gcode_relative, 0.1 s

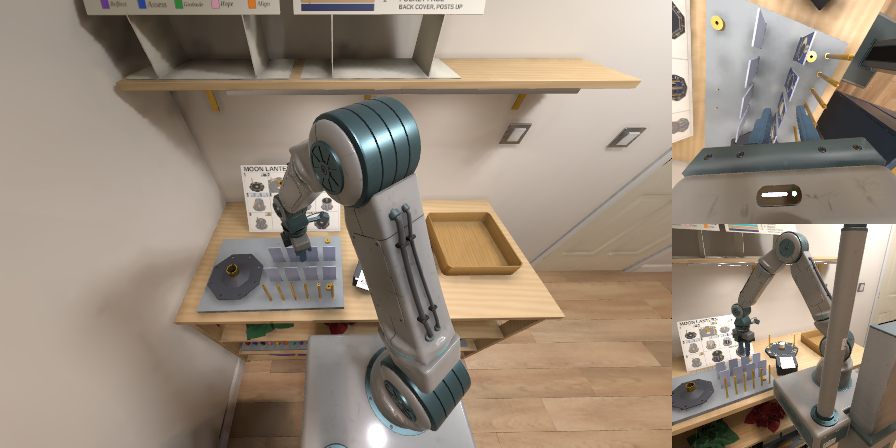R 416 259 195, 1 0 -100, -91 -41 0, 34. Base. Head -1 49. Camera 2 149 811, 66 -1 -75, -1 -100 0

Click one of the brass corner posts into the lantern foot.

G91 G1 X-15.3 Y23.0 Z1.0 A-0.1 B0.0 C1.2 S34.3
